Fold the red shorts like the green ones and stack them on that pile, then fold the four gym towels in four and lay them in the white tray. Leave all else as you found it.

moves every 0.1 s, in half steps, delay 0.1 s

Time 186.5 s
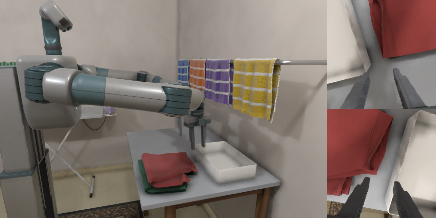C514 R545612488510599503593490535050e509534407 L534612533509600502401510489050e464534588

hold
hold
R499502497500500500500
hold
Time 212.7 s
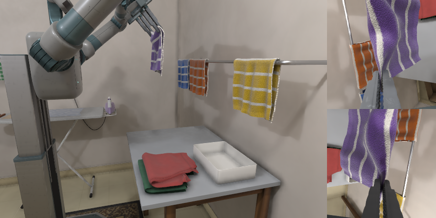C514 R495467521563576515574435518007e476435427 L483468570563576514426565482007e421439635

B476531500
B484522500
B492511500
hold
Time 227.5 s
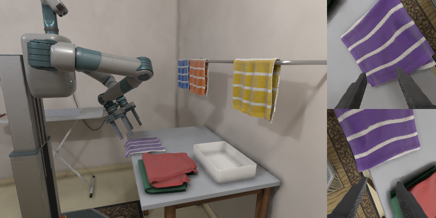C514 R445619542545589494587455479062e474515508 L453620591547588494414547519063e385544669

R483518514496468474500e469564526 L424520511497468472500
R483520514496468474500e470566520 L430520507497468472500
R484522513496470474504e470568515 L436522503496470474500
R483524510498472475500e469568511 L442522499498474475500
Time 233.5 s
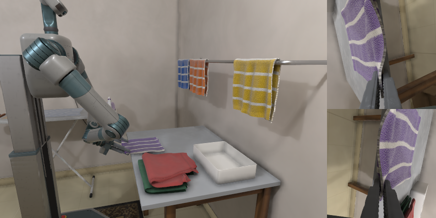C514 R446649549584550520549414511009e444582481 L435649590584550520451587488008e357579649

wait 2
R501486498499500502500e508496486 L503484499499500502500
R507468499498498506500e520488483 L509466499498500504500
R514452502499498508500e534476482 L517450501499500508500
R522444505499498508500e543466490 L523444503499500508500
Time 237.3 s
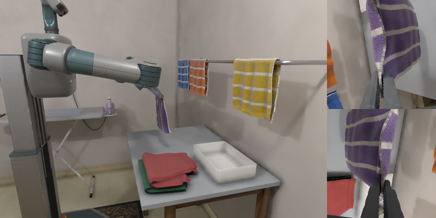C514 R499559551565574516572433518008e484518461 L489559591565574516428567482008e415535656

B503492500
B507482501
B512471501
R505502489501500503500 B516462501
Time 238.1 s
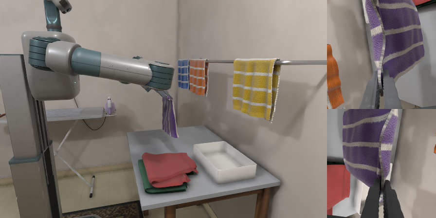C514 R514559531565575516572433518008e498518441 L504559572565574516428567482008e430535636

L496500500 B525438501
B525438501
B525440502
B524443502
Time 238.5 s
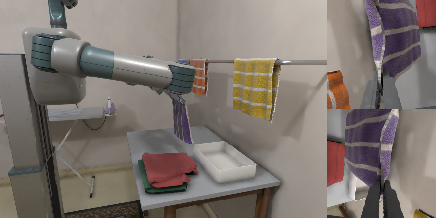C514 R530559509565575517572433519008e515518418 L520559549565574516428567481008e445535613

B521448501
B518455500
B515464500
B512473501
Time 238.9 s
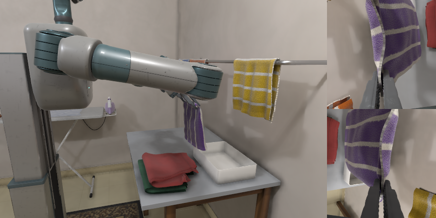C514 R545559489564575517572433519008e530518399 L534559529565574517428567481008e459535594

B508482501
hold
hold
hold
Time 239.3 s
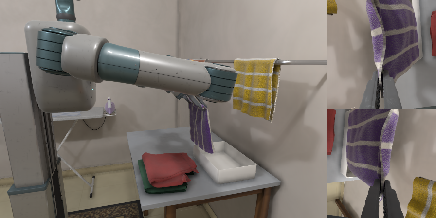C514 R550559482564575517572433519008e536518392 L540559522565574517428567481008e464535586

hold
hold
hold
hold
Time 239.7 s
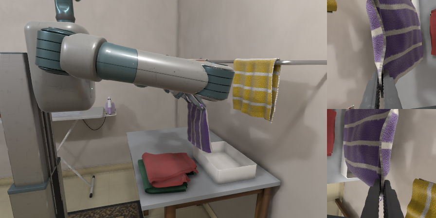C514 R549559483565574517572433519008e535518393 L539559524565574517429567481008e464535587

hold
hold
hold
hold
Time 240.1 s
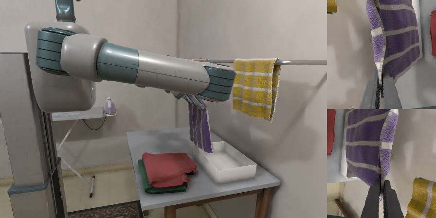C514 R549559482564575517572433519008e535518392 L539559523565574517428567481008e464535587

hold
hold
hold
hold
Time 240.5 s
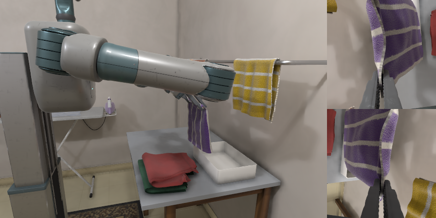C514 R549559483564575517572433519008e535518392 L539559523565574517428567481008e464535587

hold
hold
hold
hold
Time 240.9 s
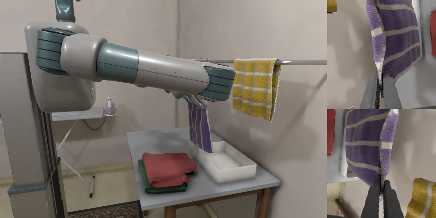C514 R549559483564575517572433519008e535518392 L539559523565574517428567481008e464535587

hold
hold
hold
hold
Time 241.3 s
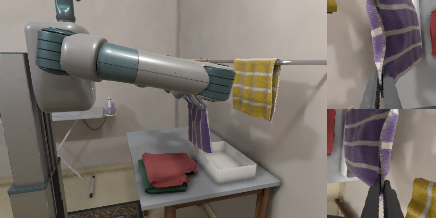C514 R549559483564575517572433519008e535518392 L539559523565574517428567481008e464535587

hold
hold
hold
hold
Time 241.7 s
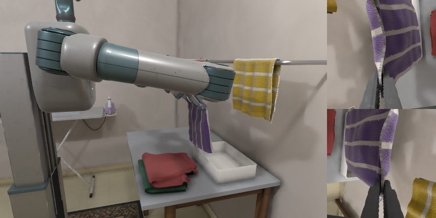C514 R549559483564575517572433519008e535518392 L539559523565574517428567481008e464535587

hold
hold
hold
hold
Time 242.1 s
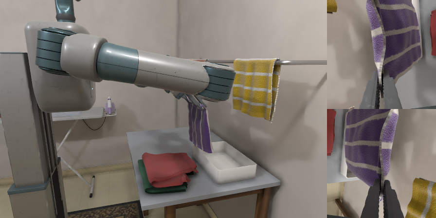C514 R549559483564575517572433519008e535518392 L539559523565574517428567481008e464535587

hold
hold
hold
hold
hold
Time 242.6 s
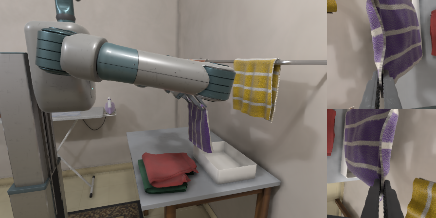C514 R549559483564575517572433519008e535518392 L539559523565574517428567481008e464535587

hold
hold
R511502496 L511502496
R524504495 L524504495
R537508494501500498500 L537508494501500498500
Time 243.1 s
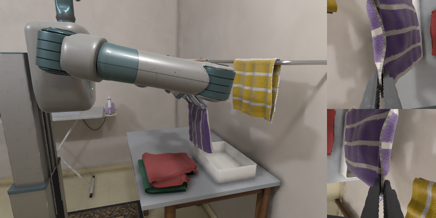C514 R550559483564575517572433519008e536518392 L539559523565574517428567481008e464535587

R544510495 L542510494
R546514494501502498500 L545514496501502498500
R546514494501502498500 L545514496501502498500
R544518495 L545518496
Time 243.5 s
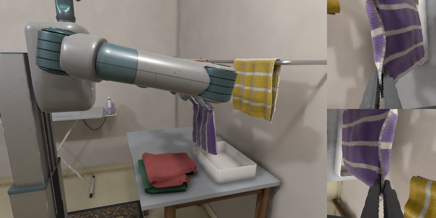C514 R558561482565574517572433518008e535519389 L548561523566574517429568481008e467535584

R541520496502500496500 L542520494
R537524496 L537524494501502498500
R530528496502502496500 L532528496502502496500
R521532496 L522532499
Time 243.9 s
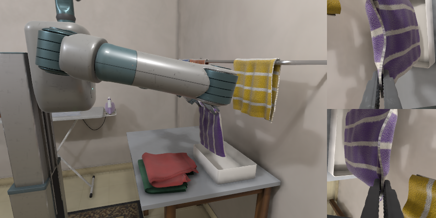C514 R565564481566573517571431518008e535520387 L555564522566573517429568482008e469536582

R512536498 L513536499
R505542498501500498500 L505542498
R503550499 L501550498501500498500
R501560498501500498500 L499558497
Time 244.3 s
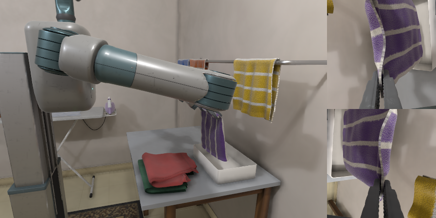C514 R568571481568572517570430517008e534524386 L558571522567572517430569483008e468540581

R501564498e492528503 L499564497502500496500
R499568497501500498500 L500566500
R500566500 L500568500
R506564501 L506564501
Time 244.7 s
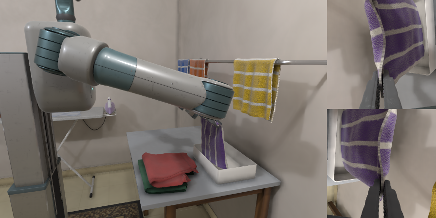C514 R568581481568571517569430517008e533529386 L558581522568571517431570483008e465545580

R514558504 L514558502
R528546506501500498500 L528548506499500497500
R540536508 L539536510
R550526511 L549526512
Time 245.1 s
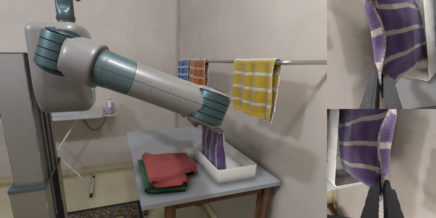C514 R572591482569571517569429517008e531535386 L562591523569571517431571483008e463550578

R553520514502500496500 L553520514502500496500
R553520514e501498518 L554520512
R551524513501500494500e500500520 L552522511502502494500
R547528512501500494500 L547526512502502494500
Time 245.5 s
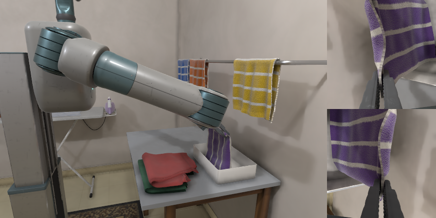C514 R580594484570570517568428516008e531536388 L570594525570570517432572483008e465551576

R545530511502500494500 L545530513501500494500
R542532509502500494500 L541532511501500494500e516502483
R540532508 L540532508
R536532507502500496500 L536532507502500496500
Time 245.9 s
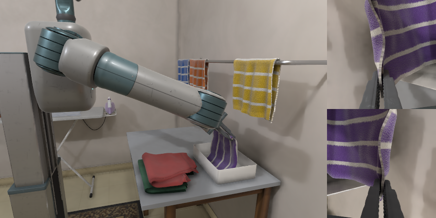C514 R588599486572568517566426516008e530538391 L578599527572567517434574484008e467552573

R534530508502500496500 L534532508502500496500
R530530506 L529532508502500496500
R527530507502500496500 L527530507502500496500
R524530506502500496500 L524530506
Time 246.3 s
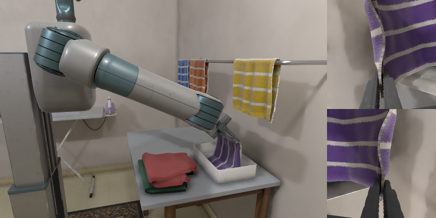C514 R595605488573566518564425515008e529540395 L585605529573566518436575484008e469553570

R522528505 L522528505502500496500
R521526502502500496500 L520526504
R518522503 L516522503
L510516502
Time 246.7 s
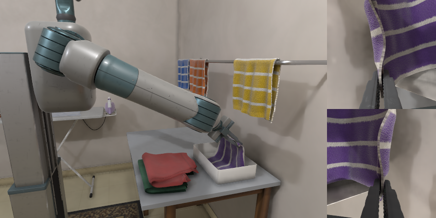C514 R599610489574565518563424515008e528543397 L589610530574565518437576485008e471555567

R504508500
hold
hold
hold
R493490497 L493490497
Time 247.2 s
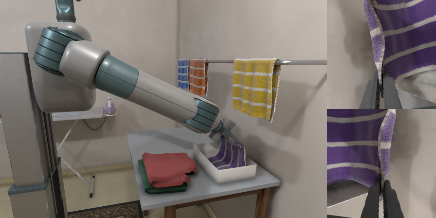C514 R601611489574565518563424515008e527544398 L590612530574565518437576485008e471556566

R485480494 L489478495
R479470493498500499500 L483468495
R475466492497500501500e512474488 L477464492499500502500
R473460493e514470488 L472460490
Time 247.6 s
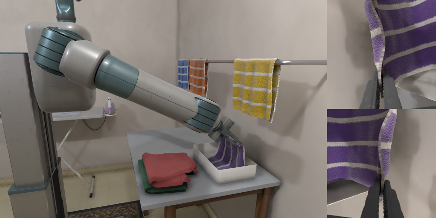C514 R599609489574565518563424515008e528543397 L589609530574565518437576485008e471555567

R469458491499500502500 L470458489498500504500
R465458489498500504500 L465456489
R462456488 L463456491
R460452487498500504500 L459454489499500502500
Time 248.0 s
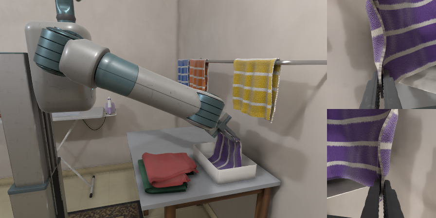C514 R594602487573566518564425516008e530539394 L584602528573566518436575484008e470552571

R455452487 L455452487498500504500
R452454486498500504500 L454452487
R449456487 L450456485498500504500
R447460486498500504500 L448462484500500504500
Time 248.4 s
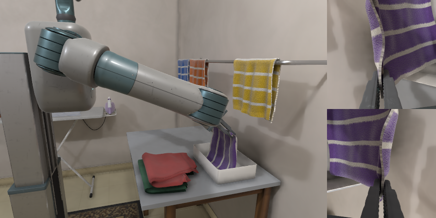C514 R587594486572567517565426516008e531535390 L577594526572567517435574484008e468550574

R446466483 L445466485
R444472483500500504500e506480487 L444470484500500504500e496482515
R444476484 L444474484e494484515
R444480484498500504500 L444482484498500504500
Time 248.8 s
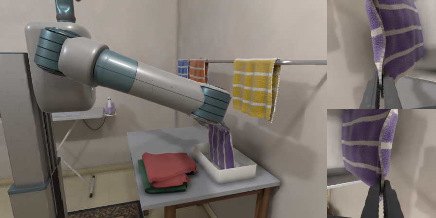C514 R578588483571569517567427517008e532533387 L568587524571569517433573484008e466548578

R445488485 L445490485
R450496485 L449498487
R454504487 L454504487
R460510487 L457510488
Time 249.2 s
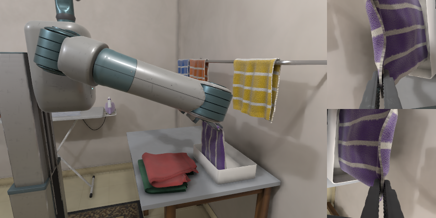C514 R570585481570570517568428517008e532532386 L560585522570570516432572483008e464547580

R465514489 L465512489
R475512492 L477508492
hold
hold
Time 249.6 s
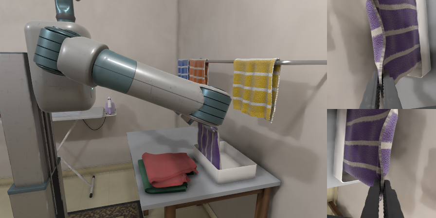C514 R563586480570570517568428517008e531534385 L553586520570570516432572483008e461549581

hold
hold
hold
hold
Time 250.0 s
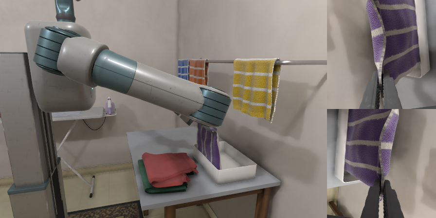C514 R562587480569570517568429517008e531534385 L553586520570570516432571483008e461549581

hold
hold
hold
hold
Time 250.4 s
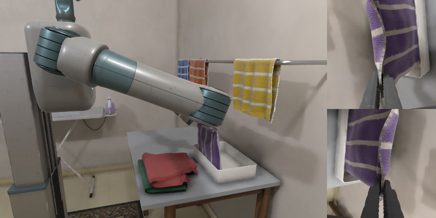C514 R562587480569570517568429517008e531534385 L553586520569570516432571483008e461549581

hold
hold
hold
hold
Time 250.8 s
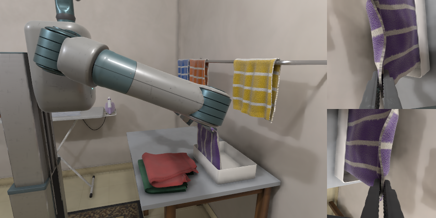C514 R562587480569570517568429517008e531534385 L553586520569570516432571483008e461549581

hold
hold
hold
hold
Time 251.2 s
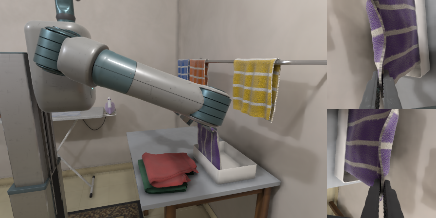C514 R562587480569570517568429517008e531534385 L553586520569570516432571483008e461549581

hold
hold
hold
hold
